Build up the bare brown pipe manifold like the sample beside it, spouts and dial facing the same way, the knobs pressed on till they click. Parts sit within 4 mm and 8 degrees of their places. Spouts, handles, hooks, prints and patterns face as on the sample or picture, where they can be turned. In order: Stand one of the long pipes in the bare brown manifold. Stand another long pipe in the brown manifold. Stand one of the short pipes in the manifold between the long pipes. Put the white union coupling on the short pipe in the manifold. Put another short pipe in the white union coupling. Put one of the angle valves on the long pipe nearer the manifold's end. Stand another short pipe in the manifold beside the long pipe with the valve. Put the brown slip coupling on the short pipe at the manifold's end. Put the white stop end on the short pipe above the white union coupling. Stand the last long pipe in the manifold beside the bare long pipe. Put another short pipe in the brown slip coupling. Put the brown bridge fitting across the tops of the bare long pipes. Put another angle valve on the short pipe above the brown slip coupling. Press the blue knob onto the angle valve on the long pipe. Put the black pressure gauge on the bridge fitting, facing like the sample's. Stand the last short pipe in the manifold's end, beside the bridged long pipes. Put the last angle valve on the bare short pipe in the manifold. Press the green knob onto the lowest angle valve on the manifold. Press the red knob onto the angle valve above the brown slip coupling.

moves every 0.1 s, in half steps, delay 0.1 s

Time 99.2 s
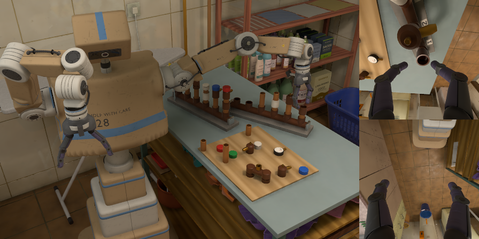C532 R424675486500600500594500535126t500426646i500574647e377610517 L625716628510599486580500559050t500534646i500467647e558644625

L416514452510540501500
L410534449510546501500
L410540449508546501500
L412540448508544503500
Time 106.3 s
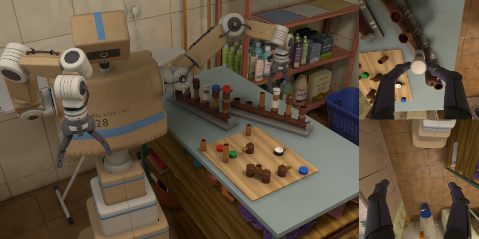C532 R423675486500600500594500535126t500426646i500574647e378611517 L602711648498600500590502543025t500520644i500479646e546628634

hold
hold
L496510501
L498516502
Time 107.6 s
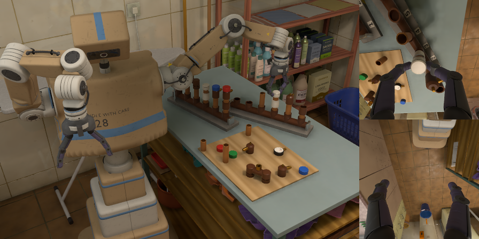C532 R423675486500600500594500535126t500426646i500574647e378611517 L602714648498600500590502543025t500520644i500479646e546630635

hold
hold
hold
hold
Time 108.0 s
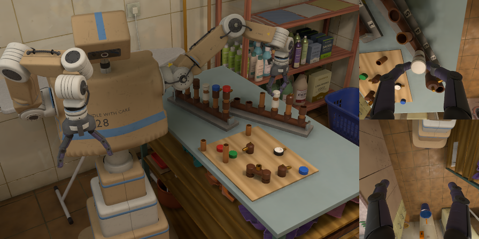C532 R423675486500600500594500535126t500426646i500574647e378611517 L602714648497600500590502543025t500520644i500479646e546630635

hold
L496498501
hold
L496498499
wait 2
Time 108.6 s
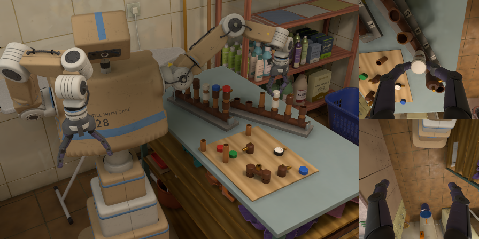C532 R423675486500600500594500535126t500426646i500574647e377611517 L602714648498600500590502543025t500520644i500479646e546629635

L496498501498500500500t500468483i500548469
Lt500488496i500519494
Lt500501500i500499500
Lt500503500i500497500
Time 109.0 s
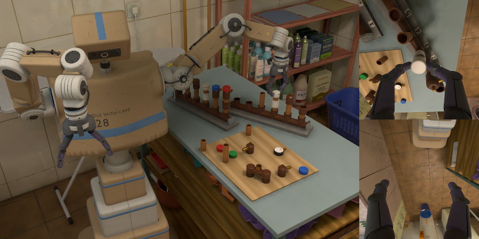C532 R423675486500600500594500535126t500426646i500574647e378611517 L602714648498600499590503543026t500521644i500478646e546629636

L498498502t500504500i500496500
Lt500507501i500494500
Lt500507501
Lt500504501
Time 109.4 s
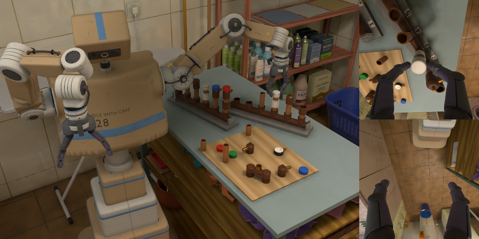C532 R424675486500600500594500535126t500426646i500574647e378611517 L602714648498600499590503543036t500526645i500474647e546630635

Li500499500
hold
L498494500
L496476497
L489458488502502500500
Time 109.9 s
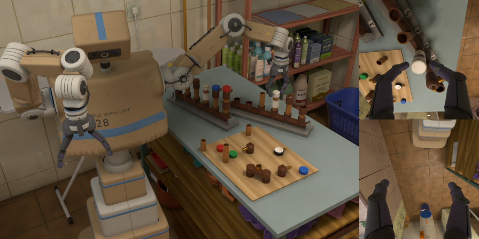C532 R423675486500600500594500535126t500426646i500574647e377611517 L602714648498600499590503543043t500530646i500470647e546629635

L475458460504506499500
L463470432506510499500
L455490417508512501500
L453506413508512501500
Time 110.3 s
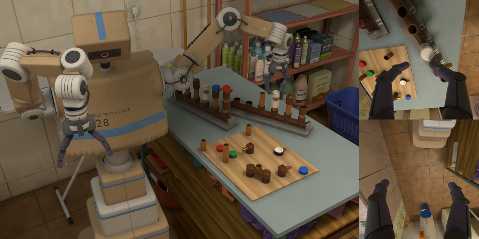C532 R423675486500600500594500535126t500426646i500574647e377611517 L598707639498600502592500539043t500530646i500470647e541622633

L453512413508514501500
L450514412506514501500e501500496
L445514416506512501500e513516508
L443514417508514501500e525524506
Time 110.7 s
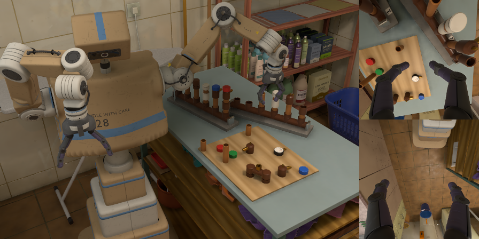C532 R423675486500600500594500535126t500426646i500574647e378611517 L588709620499600510595498530043t500530646i500470647e538618631

L438514421508514501500e526518487
L436514424508514503500
L427514427508514503500
L423514429508514503500
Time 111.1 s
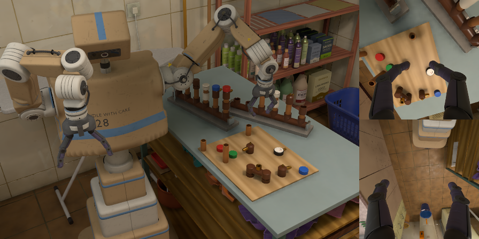C532 R423675486500600500594500535126t500426646i500574647e378611517 L575713602500599517598497519043t500530646i500470647e542621629

L420516434508512503500
L418516438507512505500
L415514442507512505500
L415516444507512505500e513506423
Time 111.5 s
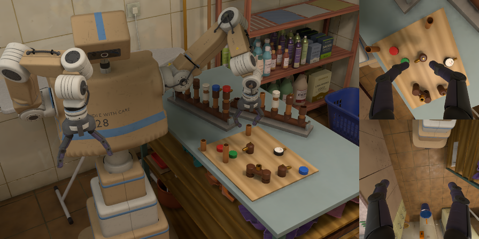C532 R423675486500600500594500535126t500426646i500574647e378611517 L558717587501597524600497509043t500530646i500470647e545620617

L419520446507512505500e519518420
L426526449507510507500e515522417
L448530467503506506500e515526437
L468530481501504504500e518532458
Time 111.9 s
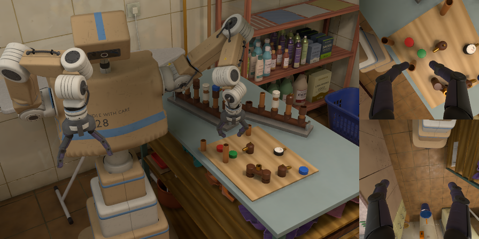C532 R423675486500600500594500535126t500426646i500574647e378610517 L542721575502595530600498499043t500530646i500470647e548622599

L485518494e515522480
hold
hold
hold
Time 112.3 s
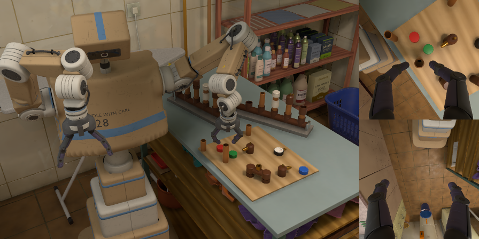C532 R424675486500600500594500535126t500426646i500574647e377610517 L538726573501595531600500497043t500530646i500470647e550626594

L498512502t500496500i500505500
L500528502
L500530502t500496500i500505500
L498522502t500496500i500505500
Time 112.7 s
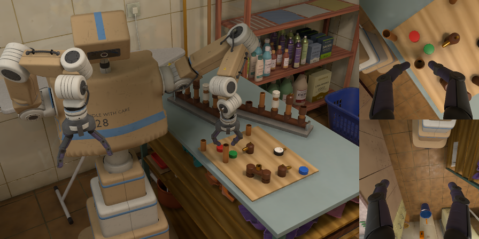C532 R423675486500600500594500535126t500426646i500574647e377610517 L538729573501595530600500497037t500527646i500474647e551628592

L496510501500500500500t500496500i500505500
Lt500496500i500505500
Lt500496500i500505500
Lt500496500i500505500
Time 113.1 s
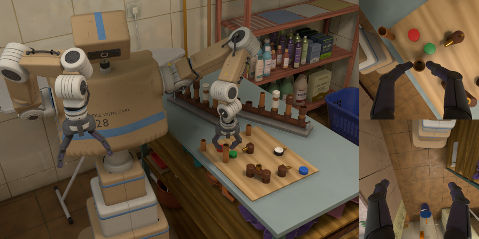C532 R423675486500600500594500535126t500426646i500574647e377610517 L538733573500595531600500498026t500522646i500479647e552630590

Lt500496500i500505500
Lt500497499i500506498
Lt500489496i500518493
Lt500481491i500529485
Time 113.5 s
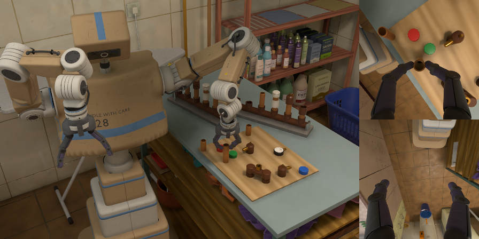C532 R423675486500600500594500535126t500426646i500574647e377610517 L538733573500595531600500498020t500520646i500483647e552630590

Lt500479490i500531483
Lt500478490i500531483
Li500531484
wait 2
L499476504t500468482i500544470
L504454513500496500500t500460473i500553455
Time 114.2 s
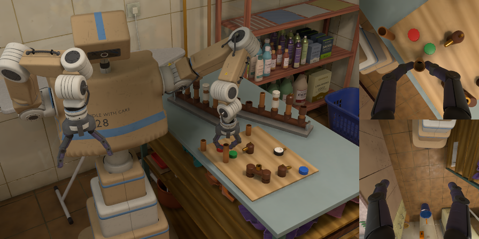C532 R423675486500600500594500535126t500426646i500574647e377610517 L538733573500595531600500498018t500518645i500484646e552630590

L513446538500490500500t500459472i500553453
L523448566500486500500t500460473i500554453e500488591
L533460585498482500500e486482605
L536476592498480500500e469474595
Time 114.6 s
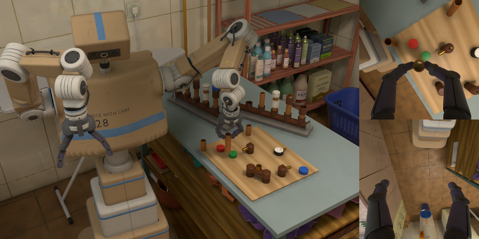C532 R423675486500600500594500535126t500426646i500574647e377610517 L541722581498595530600501504016t500517644i500484646e552627606

L536480594500478500500e466478588
L537482594502478498500e466490582
L537484596502478498500e465498576
L537482598500478498500e462496567
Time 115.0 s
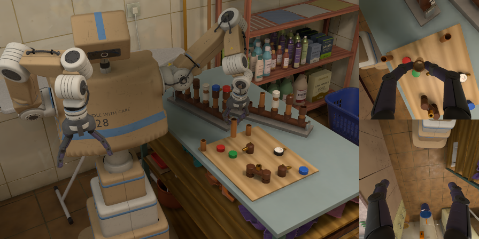C532 R423675486500600500594500535126t500426646i500574647e378611517 L549719601493596527598502520016t500517644i500484646e545623628

L537482598500478500500e460492553
L539482598502478500500e464492539
L539482598502478498500
L539482598504478499500
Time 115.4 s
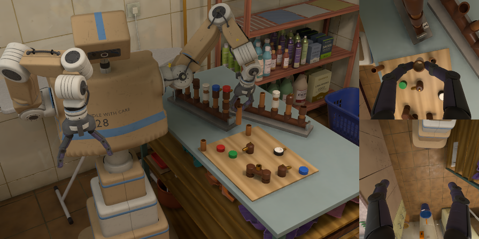C532 R423675486500600500594500535126t500426646i500574647e378611517 L557716621487596525593503536016t500517644i500484646e536622641

L539482600504478501500e484482496
L539480600504480501500e492482485
L541480601504480499500e506496489
L539482598504478499500e517508490
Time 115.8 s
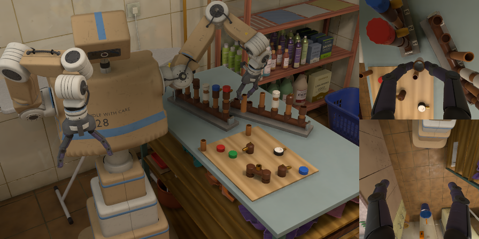C532 R423675486500600500594500535126t500426646i500574647e378611517 L566713642482596523586504551016t500517644i500484646e532620642

L537490596504480499500
L534498588504482499500
L524512562504488499500
L511522534504494499500
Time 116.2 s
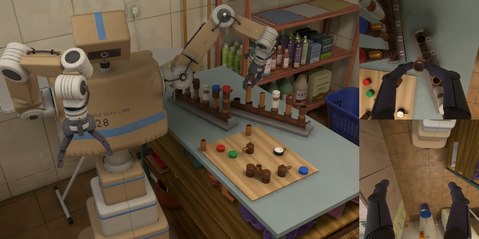C532 R423675486500600500594500535126t500426646i500574647e378611517 L573712660478595521578504562016t500517644i500484646e537624641

L504514515
L501502506
hold
hold
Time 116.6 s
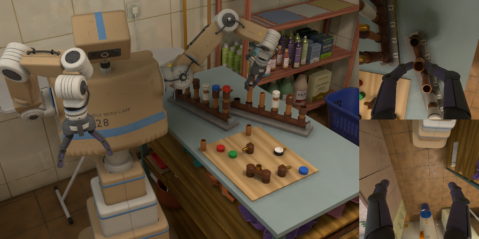C532 R423675486500600500594500535126t500426646i500574647e377611517 L575715666477595521575503566016t500517644i500484646e540627641

L498498502
L496506501500500498500
L494516501
L496520501500500498500
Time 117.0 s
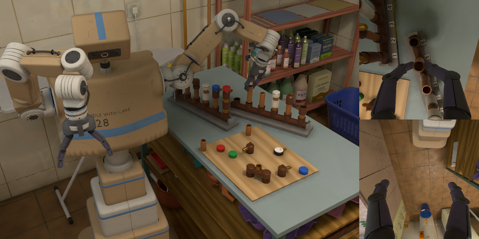C532 R423675486500600500594500535126t500426646i500574647e378611517 L575717666478595522575503566016t500517644i500484646e540627642

L498524502
L498528502
L500526502
L500522502
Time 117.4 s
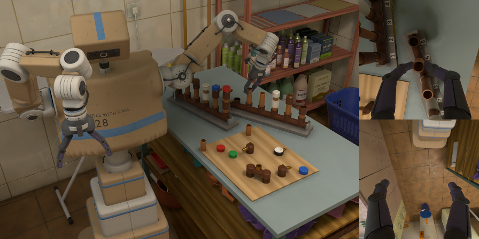C532 R423675486500600500594500535126t500426646i500574647e378611517 L575720666479595522575502566016t500516644i500483645e540629644

L498520502
L498516502498500500500
hold
hold
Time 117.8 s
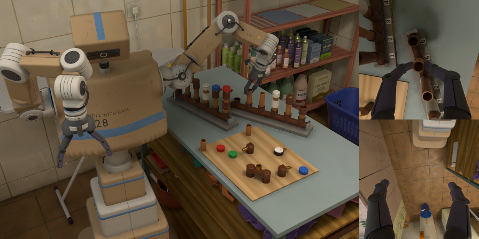C532 R423675486500600500594500535126t500426646i500574647e378611517 L575722666479595522575502566016t500516644i500483645e541630644

L498516500
hold
hold
L498496502
L498492500
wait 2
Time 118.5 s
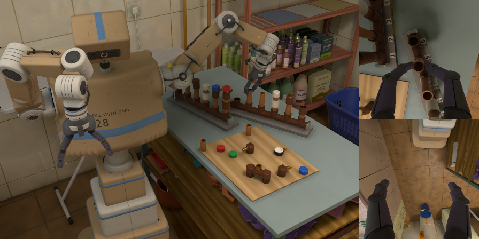C532 R424675486500600500594500535126t500426646i500574647e378611517 L575721666478595521575503566016t500516644i500483645e541630644

hold
hold
L496496499500500500500t500469482i500546468
Lt500489496i500519493
L498496502t500501500i500499500
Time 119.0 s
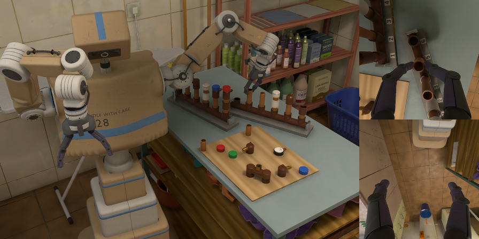C532 R423675486500600500594500535126t500426646i500574647e378611517 L575721666478595521575503566017t500517644i500484646e540630644

L498496502t500503500i500497500
Lt500504500i500496500
Lt500510501i500490500
Li500490500
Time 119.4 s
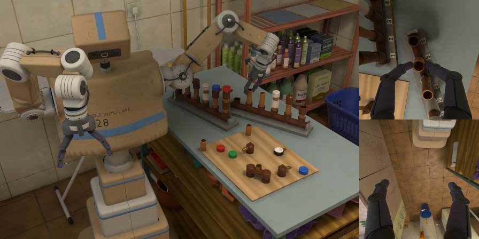C532 R423675486500600500594500535126t500426646i500574647e378611517 L575721666478595521575503566025t500522644i500479646e540630644

Lt500505501i500493500
Li500498500
hold
Lt500501500
hold
L498494500
L496474497500498498500
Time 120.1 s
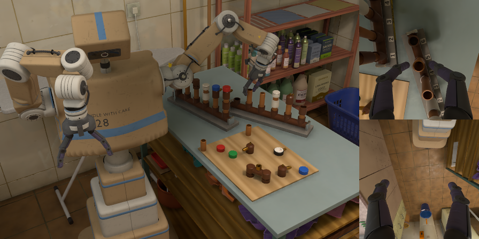C532 R423675486500600500594500535126t500426646i500574647e378611517 L575721666478595521575502566041t500529646i500472646e540630644

L493454489499494496500
L488454458498478486500
L484468429495464475500
L480486412492454471500
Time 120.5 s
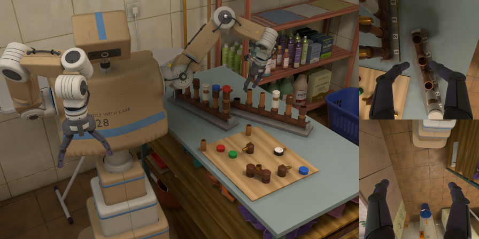C532 R423675486500600500594500535126t500426646i500574647e377611517 L575714661482596519570499572041t500529646i500472646e535625644

L477500404488448468500
L479506402486448468500
L479510402484450470500
L479524404481450473500
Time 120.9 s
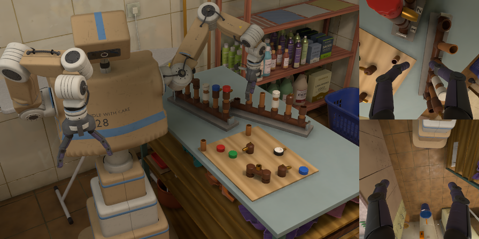C532 R423675486500600500594500535126t500426646i500574647e378611517 L571713641500600510538491592041t500529646i500472646e524626655

L481540417481456477500
L486564440486468484500
L491578466491482493500
L494568485494492497500
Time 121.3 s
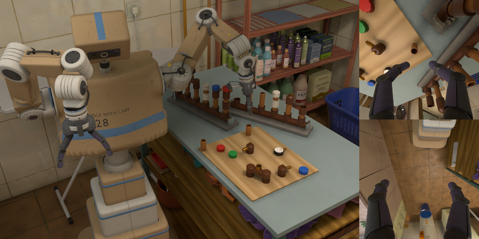C532 R423675486500600500594500535126t500426646i500574647e378611517 L568723623516599502506497600041t500529646i500472646e525634661

L496546497
L496522501
hold
hold
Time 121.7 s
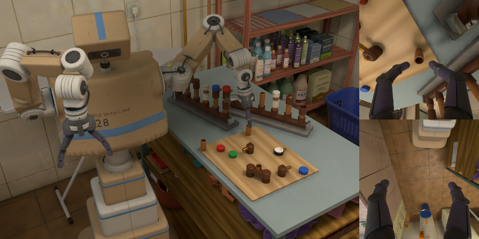C532 R423675486500600500594500535126t500426646i500574647e378611517 L568734621517599500503500600041t500529646i500472646e530640661

hold
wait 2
L500512502t500496500i500505500
L500528502
L500528502t500496500
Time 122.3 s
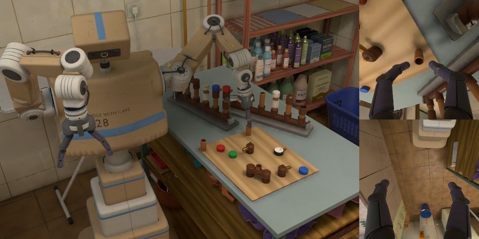C532 R423675486500600500594500535126t500426646i500574647e378611517 L568736621517599500503500600039t500529646i500473646e531641661

L498522502t500496500i500504500
L496510501t500496500i500504500
Lt500496500i500504500
Lt500496500i500504500
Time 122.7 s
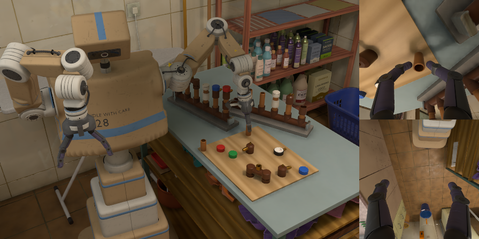C532 R423675486500600500594500535126t500426646i500574647e378611517 L568741621517599500503500600028t500523646i500478646e533643661

Lt500496500i500504500
Lt500496500i500504500
Lt500496499i500507498
Lt500488495i500519492
Lt500481491i500530485
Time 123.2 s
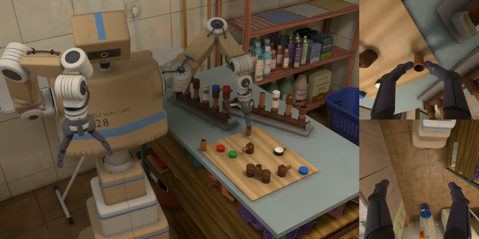C532 R423675486500600500594500535126t500426646i500574647e378611517 L568741621517599500503500600022t500519646i500481647e533643661

Lt500479490i500531484
Li500532484
Lt500482493i500528487
Lt500488496i500519493
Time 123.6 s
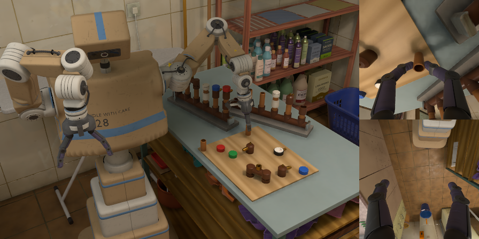C532 R423675486500600500594500535126t500426646i500574647e378611517 L568741621517599500503500600018t500518645i500483646e533643661

Lt500492497i500514495
Lt500491497
Lt500493497i500511496
Lt500497499i500504499
Lt500501500i500499500
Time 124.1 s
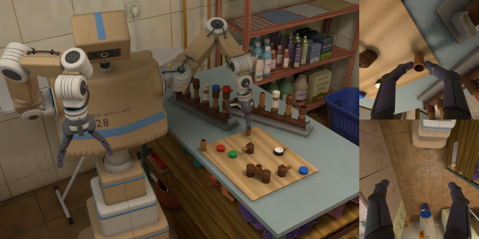C532 R423675486500600500594500535126t500426646i500574647e378611517 L568741621517599500503500600020t500519646i500482646e533643661

Lt500503500i500497500
Lt500505500i500495500
Lt500505500i500494500
Li500496500
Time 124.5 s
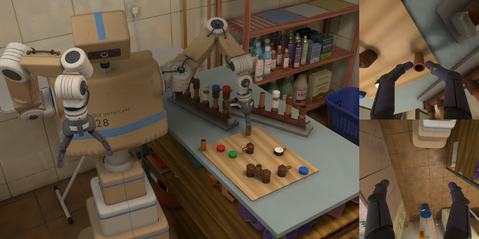C532 R423675486500600500594500535126t500426646i500574647e378611517 L568741621517599500503500600028t500523646i500478646e533643661

hold
L498498500498496500500
L498496500498486500500
L498496502500474500500
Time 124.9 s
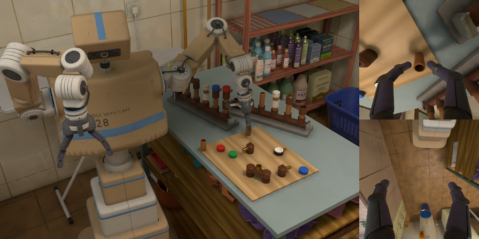C532 R423675486500600500594500535126t500426646i500574647e378611517 L568741621517599499500501600033t500525646i500475646e533644661

L496496501500468500500
L496496499500470498500
L496498499500482498500
hold
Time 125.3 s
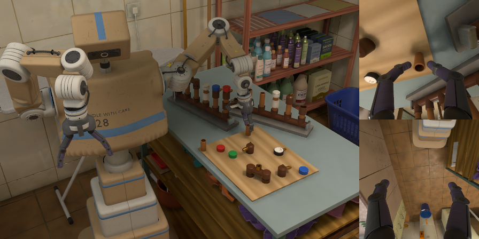C532 R423675486500600500594500535126t500426646i500574647e378611517 L568741621517598503479500598034t500525646i500475646e535643659

hold
hold
L498496502500502502500t500496500i500504500
hold
Lt500496500i500504500
